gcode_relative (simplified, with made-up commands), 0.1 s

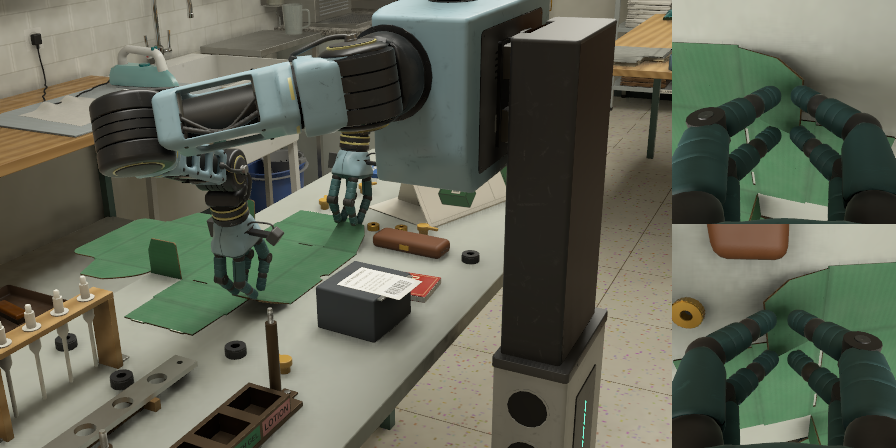R 393 -283 54, 1 21 -98, 0 98 21, 7, tips 18 -13 132, 19 11 132, -19 11 132, -19 -12 132. L 388 70 53, 0 -21 -98, -1 98 -21, 6, tips 19 13 132, 19 -10 131, -19 -10 131, -19 13 132. Base. Camera -419 1114 662, 48 -80 -36, -86 -50 -4

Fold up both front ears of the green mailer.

T1 G91 G1 X-0.1 Y11.5 Z7.4 A-0.6 B0.0 C0.1 S0.0
T1 M100 (ring) 0.0 1.2 -0.5
T2 G91 G1 X-0.2 Y-11.8 Z7.7 A0.4 B-0.1 C0.0 S0.0
T2 M100 (thumb) 0.0 -1.7 -1.0
